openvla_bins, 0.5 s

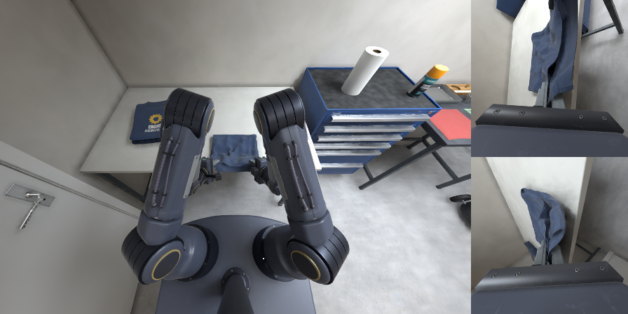R 80 29 778, -37 -31 87, 0 94 33, 8. L -93 30 777, 37 -31 87, 0 94 33, 8. Base. Head 0 57. Camera 1587, 0 -54 -84

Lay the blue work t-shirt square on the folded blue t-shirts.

128 107 106 95 128 128 16 128 107 105 96 128 128 15 128 128 128 128 128
